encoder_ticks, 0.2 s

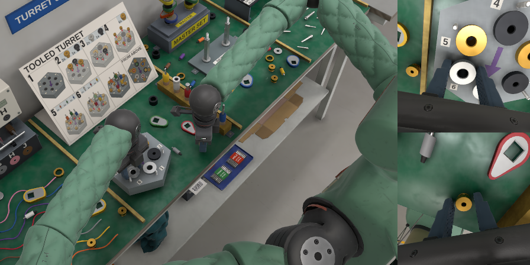R joints 96 22 -102 122 -90 79 -127, 548 85 18, 0 0 -100, 72 -69 0, 31. L joints 114 67 -117 129 94 -80 66, 591 322 68, 0 0 -100, 12 -99 0, 38. Torso joints 450. Base. Camera -23 643 1198, 42 -40 -82, -67 -74 2
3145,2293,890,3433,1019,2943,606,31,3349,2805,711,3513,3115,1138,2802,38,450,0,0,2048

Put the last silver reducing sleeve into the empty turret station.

3145,2293,889,3432,1020,2944,605,0,3348,2802,710,3510,3117,1135,2802,49,449,0,0,2048
